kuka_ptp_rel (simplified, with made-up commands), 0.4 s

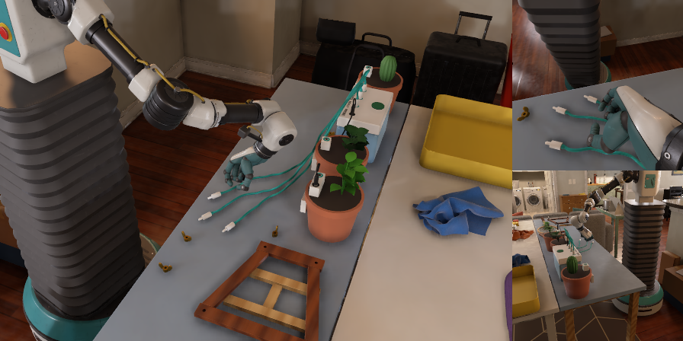R joints -10 59 71 83 -97 -79, 151 -552 849, -57 -12 -82, 25 92 -31, 15, tips 18 26 106, 18 68 107, 7 44 74, -10 40 66, -22 39 60. Torso joints 451. Base. Camera -732 -1262 1844, 63 45 -63, 60 -80 2

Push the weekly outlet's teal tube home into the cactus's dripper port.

PTP_REL {A1 -10.28, A2 7.01, A3 -3.71, A4 21.13, A5 4.79, A6 -15.08}
GRIP(14.4)
